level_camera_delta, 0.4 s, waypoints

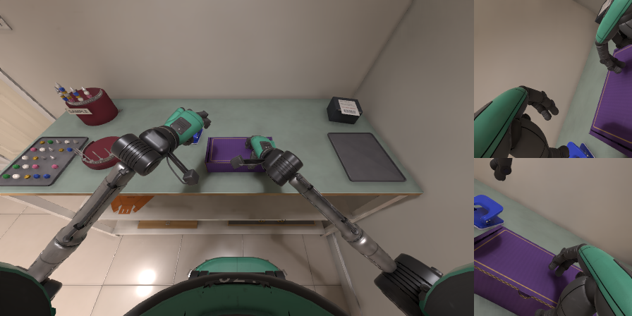R 46 440 349, -22 94 28, -2 -29 96, 61, tips 15 8 125, 24 85 125, 6 83 126, -10 41 66, -21 39 60. L -123 340 363, -9 79 61, -61 44 -66, 48, tips 15 -15 124, 24 -78 125, 6 -78 125, -10 -41 66, -22 -39 60. Base. Head 0 46. Camera 1303, 0 79 61, 100 0 0

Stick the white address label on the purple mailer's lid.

R500447500500501500501t500500500i500500500m500502500r500500500l500500500 L500500500500500500499t500500500i500500500m500500500r500500500l500500500 B500500500 E500500
